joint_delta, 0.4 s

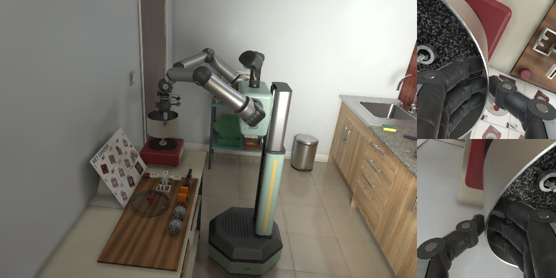R joints 129 21 -122 92 -61 22 56, 632 -101 293, 27 9 -96, -28 96 1, 0, tips 0 -8 144, 23 8 147, 0 6 146, -23 9 147. L joints 129 12 -123 85 -70 39 85, 579 87 293, 1 0 -100, -28 96 0, 0, tips 0 8 144, 23 -9 147, 0 -6 146, -23 -9 147. Torso joints 701. Base. Camera 288 1808 1016, 1 -90 -43, -100 -4 5

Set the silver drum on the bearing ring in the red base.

R457507488526530444517500t500527483i500480490m500488495r500482492 L454514500533531441532500t500474484i500518491m500514493r500518491 B500500500
